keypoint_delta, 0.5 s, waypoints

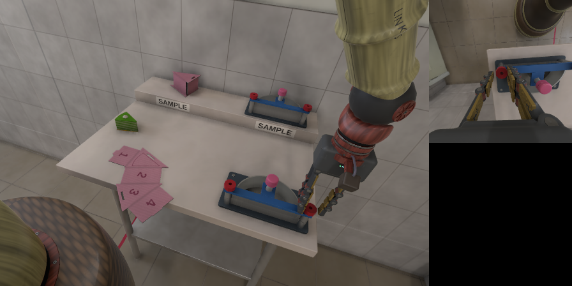R 264 424 307, -1 100 0, -94 -1 33, 34. Camera 515, 5 64 77, 100 -8 0

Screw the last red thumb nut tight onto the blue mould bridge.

R486500487499501502507501499
